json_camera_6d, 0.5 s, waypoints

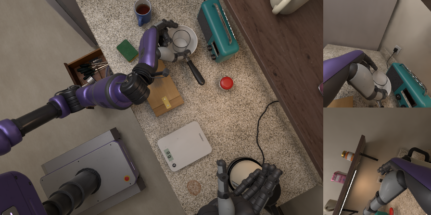R 283 204 718, 21 -97 -12, 96 18 22, 168, tips 26 -18 216, 37 182 218, 7 183 219, -22 184 213, -49 181 180. L 79 -300 966, 75 -31 59, 41 91 -5, 70, tips 26 -15 218, 26 -147 219, 11 -76 130, -17 -70 116, -38 -68 105. Camera 1074, 0 -5 -100
{"right": {"position": [0.283, 0.204, 0.718], "rotation": [0.191, 0.163, -0.968, 0.958, 0.182, 0.220], "gripper": 0.168, "thumb": [0.026, -0.018, 0.216], "index": [0.037, 0.182, 0.218], "middle": [0.007, 0.183, 0.219], "ring": [-0.022, 0.184, 0.213], "little": [-0.049, 0.181, 0.180]}, "left": {"position": [0.079, -0.300, 0.966], "rotation": [0.519, -0.278, -0.808, 0.410, 0.911, -0.050], "gripper": 0.070, "thumb": [0.026, -0.015, 0.218], "index": [0.026, -0.147, 0.219], "middle": [0.011, -0.076, 0.130], "ring": [-0.017, -0.070, 0.116], "little": [-0.038, -0.068, 0.105]}}

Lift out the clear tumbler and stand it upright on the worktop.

{"right": {"position": [0.283, 0.204, 0.718], "rotation": [0.190, 0.164, -0.968, 0.958, 0.183, 0.219], "gripper": 0.168, "thumb": [0.026, -0.018, 0.216], "index": [0.037, 0.182, 0.218], "middle": [0.007, 0.183, 0.219], "ring": [-0.022, 0.184, 0.213], "little": [-0.049, 0.181, 0.180]}, "left": {"position": [0.079, -0.300, 0.966], "rotation": [0.519, -0.278, -0.808, 0.410, 0.911, -0.050], "gripper": 0.044, "thumb": [0.026, -0.034, 0.218], "index": [0.026, -0.125, 0.219], "middle": [0.011, -0.076, 0.131], "ring": [-0.017, -0.071, 0.115], "little": [-0.037, -0.068, 0.105]}}
